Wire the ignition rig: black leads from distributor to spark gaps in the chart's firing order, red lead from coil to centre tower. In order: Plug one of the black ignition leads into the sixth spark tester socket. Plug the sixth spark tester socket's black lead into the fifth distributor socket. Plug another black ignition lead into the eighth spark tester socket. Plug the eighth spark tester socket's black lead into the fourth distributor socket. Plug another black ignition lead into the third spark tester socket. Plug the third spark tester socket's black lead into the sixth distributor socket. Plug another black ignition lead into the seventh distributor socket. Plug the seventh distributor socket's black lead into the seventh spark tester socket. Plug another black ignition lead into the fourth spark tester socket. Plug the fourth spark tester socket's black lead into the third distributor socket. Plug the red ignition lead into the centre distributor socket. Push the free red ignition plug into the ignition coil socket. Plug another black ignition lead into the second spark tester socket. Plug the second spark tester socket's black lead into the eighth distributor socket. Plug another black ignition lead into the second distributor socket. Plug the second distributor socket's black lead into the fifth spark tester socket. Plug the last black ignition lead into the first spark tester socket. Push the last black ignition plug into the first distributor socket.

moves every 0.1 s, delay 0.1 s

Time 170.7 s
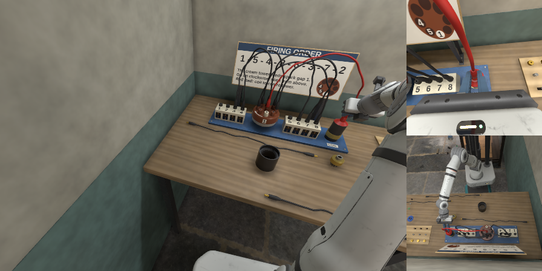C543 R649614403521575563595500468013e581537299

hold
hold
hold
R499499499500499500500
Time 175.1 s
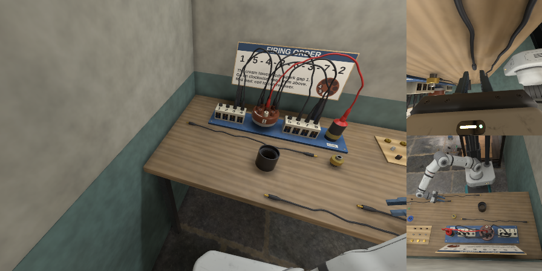C543 R644643316427564524468499405025e615553278

R477516507
R488512504
R495508502
hold
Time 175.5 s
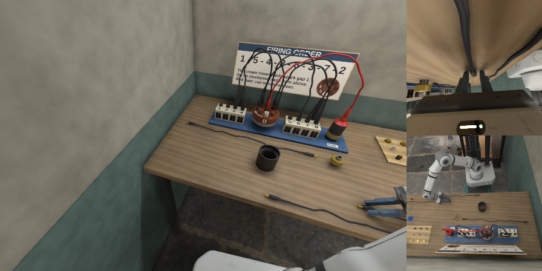C543 R636649319428564525467499406025e613550280

R500502500500500500475
hold
R499502500
hold
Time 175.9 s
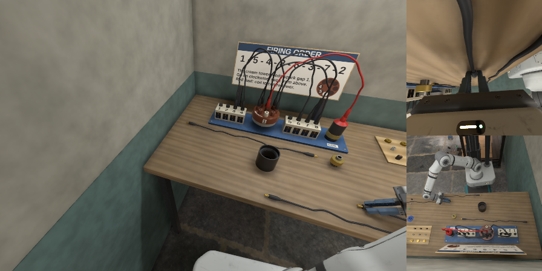C543 R636649319428564525467500406013e613550280

hold
hold
R499490499
R497478500
R489470503
